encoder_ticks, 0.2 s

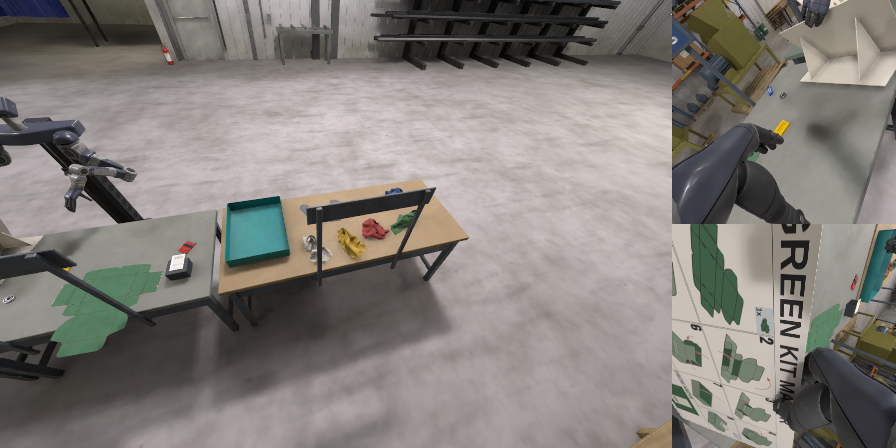R joints 57 75 -80 93 71 -56 -83, 608 -250 252, 76 -28 -58, 0 90 -43, 0, tips 14 39 124, 21 51 125, 2 50 124, -12 50 122, -27 49 109. L joints 74 47 -64 121 63 -87 -7, 421 220 244, 7 -5 -100, -82 57 -9, 96, tips 15 12 123, 21 -106 124, 4 -106 125, -13 -107 122, -28 -104 102. Torso joints 636. Base. Camera 1934 1504 1381, -62 22 -75, 28 96 5
2702,2904,1132,3101,2859,1406,1099,0,14,39,124,21,51,125,2,50,124,-12,50,122,-27,49,109,2890,2578,1317,3430,2770,1057,1964,96,15,12,123,21,-106,124,4,-106,125,-13,-107,122,-28,-104,102,636,0,0,2048

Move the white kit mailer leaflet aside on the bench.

2666,2912,1101,3121,2780,1398,1167,0,14,76,103,18,23,107,5,38,117,-11,44,118,-27,50,110,2890,2579,1318,3431,2771,1056,1966,96,15,12,123,21,-106,124,4,-106,125,-13,-107,122,-28,-104,102,636,0,0,2048
